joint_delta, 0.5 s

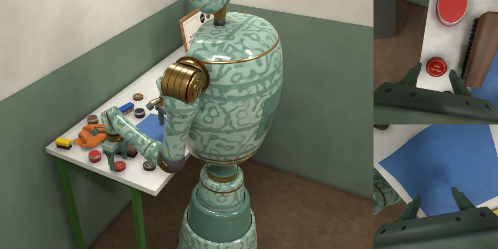R joints 24 22 -59 114 77 -131 37, 297 -86 62, 0 0 -100, 96 -26 0, 76. L joints 7 0 -11 102 50 -134 60, 371 183 31, 0 0 -100, 1 -100 0, 69. Torso joints 421. Base. Camera -463 1141 1075, 39 -72 -57, -88 -48 0

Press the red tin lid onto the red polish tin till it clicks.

R500500500500500500500500 L501515485473483549485497 B500500500
